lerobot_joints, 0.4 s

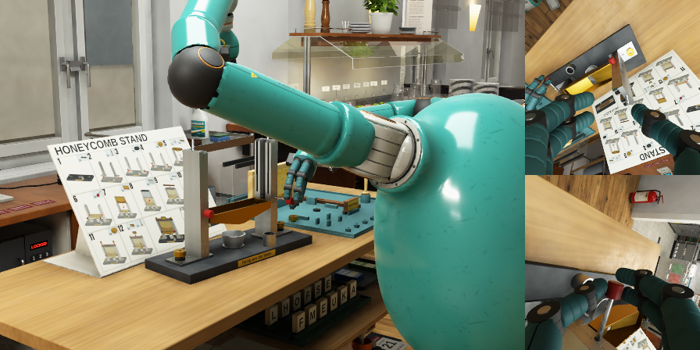R joints 94 43 -77 93 -43 55 105, 392 90 127, -38 69 -61, -41 47 78, 10, tips 0 -14 146, 12 11 146, -12 15 147. L joints 113 97 -55 109 -63 106 110, 376 324 365, 26 -10 -96, 44 90 3, 38, tips 0 28 146, 12 -27 146, -12 -27 147. Torso joints 469. Base. Camera -729 1108 480, 76 -63 -19, -64 -77 0
{"right_j1.pos": 94.1, "right_j2.pos": 43.3, "right_j3.pos": -76.8, "right_j4.pos": 93.0, "right_j5.pos": -43.2, "right_j6.pos": 55.2, "right_j7.pos": 105.4, "right_grip.pos": 8, "right_thumb_x.pos": 0.0, "right_thumb_y.pos": -13.6, "right_thumb_z.pos": 145.5, "right_index_x.pos": 11.5, "right_index_y.pos": 11.4, "right_index_z.pos": 146.2, "right_middle_x.pos": -11.5, "right_middle_y.pos": 15.1, "right_middle_z.pos": 146.8, "left_j1.pos": 112.7, "left_j2.pos": 97.3, "left_j3.pos": -55.4, "left_j4.pos": 108.8, "left_j5.pos": -62.6, "left_j6.pos": 105.7, "left_j7.pos": 109.9, "left_grip.pos": 30, "left_thumb_x.pos": 0.0, "left_thumb_y.pos": 28.3, "left_thumb_z.pos": 145.7, "left_index_x.pos": 11.5, "left_index_y.pos": -26.8, "left_index_z.pos": 146.5, "left_middle_x.pos": -11.5, "left_middle_y.pos": -26.6, "left_middle_z.pos": 146.7, "t1.pos": 468.7, "forward.pos": 0.0, "left.pos": 0.0, "turn_left.pos": 0.0}

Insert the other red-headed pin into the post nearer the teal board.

{"right_j1.pos": 94.3, "right_j2.pos": 40.6, "right_j3.pos": -76.1, "right_j4.pos": 86.0, "right_j5.pos": -42.1, "right_j6.pos": 58.9, "right_j7.pos": 102.5, "right_grip.pos": 0, "right_thumb_x.pos": 0.0, "right_thumb_y.pos": -8.1, "right_thumb_z.pos": 143.7, "right_index_x.pos": 11.5, "right_index_y.pos": 9.3, "right_index_z.pos": 145.1, "right_middle_x.pos": -11.5, "right_middle_y.pos": 7.5, "right_middle_z.pos": 144.3, "left_j1.pos": 112.7, "left_j2.pos": 97.3, "left_j3.pos": -55.4, "left_j4.pos": 108.8, "left_j5.pos": -62.6, "left_j6.pos": 105.7, "left_j7.pos": 109.9, "left_grip.pos": 30, "left_thumb_x.pos": 0.0, "left_thumb_y.pos": 28.4, "left_thumb_z.pos": 145.7, "left_index_x.pos": 11.5, "left_index_y.pos": -26.9, "left_index_z.pos": 146.4, "left_middle_x.pos": -11.5, "left_middle_y.pos": -26.6, "left_middle_z.pos": 146.9, "t1.pos": 468.7, "forward.pos": 0.0, "left.pos": 0.0, "turn_left.pos": 0.0}
